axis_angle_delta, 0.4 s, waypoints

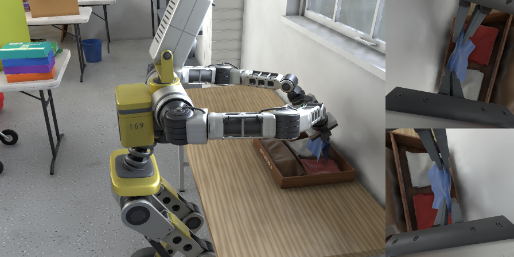R 656 -40 138, 52 36 -77, 84 -5 54, 9. L 661 50 149, 50 -31 -81, -84 6 -54, 3. Base. Camera -134 -1190 866, 20 86 -47, 97 -22 0

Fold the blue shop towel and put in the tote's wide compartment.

right position: 2.7 -0.5 -0.9; rotation: -0.07 -1.00 0.02 5.2; gripper: 0.6
left position: 2.8 -0.4 -1.2; rotation: -0.04 -1.00 0.07 5.2; gripper: 0.0
base: 0.0 0.0 0.0
